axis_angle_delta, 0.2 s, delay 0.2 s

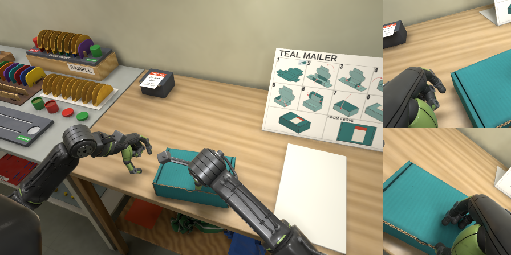R 489 -21 927, -9 14 -99, 99 13 -7, 37, tips 16 27 123, 21 73 125, 4 86 125, -12 84 121, -27 79 109. L 492 158 946, 1 -42 -91, -99 -10 3, 41, tips 15 -9 117, 15 -85 118, 6 -44 74, -10 -40 66, -21 -39 60. Base. Camera 80 -206 1580, 65 31 -69, 37 -93 -7

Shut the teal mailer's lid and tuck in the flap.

right position: -0.1 0.0 -0.1; rotation: 0.08 1.00 0.00 1.0; gripper: 4.0; thumb: -0.1 -1.0 0.1; index: 0.0 0.3 0.0; middle: -0.1 -1.5 0.0; ring: 0.0 -0.8 0.0; little: 0.0 -0.1 0.0
left position: 0.0 0.1 0.1; gripper: 4.1; thumb: 0.0 0.0 0.0; index: 0.0 0.1 0.0; middle: 0.0 0.0 0.0; ring: 0.0 0.0 0.1; little: 0.0 0.0 0.1
base: 0.0 0.0 0.0
